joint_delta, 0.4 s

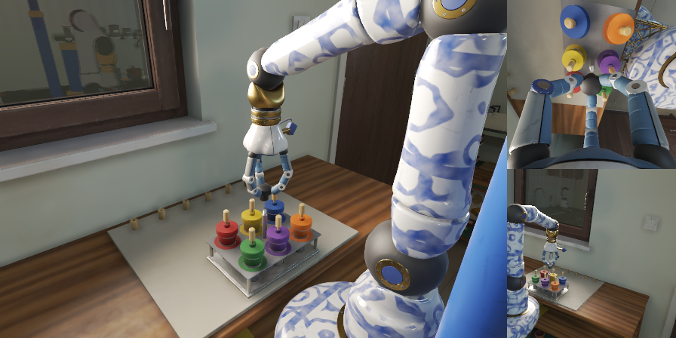R joints -9 -6 -9 120 -1 66 -157, 372 1 200, 0 0 -100, -93 38 0, 28, tips 0 -23 146, 19 11 146, -19 11 146. Torso joints 430. Base. Camera -76 410 522, 69 -59 -42, -65 -76 0

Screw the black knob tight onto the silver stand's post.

R500505500510500488501485t500513494i484490491m515490492
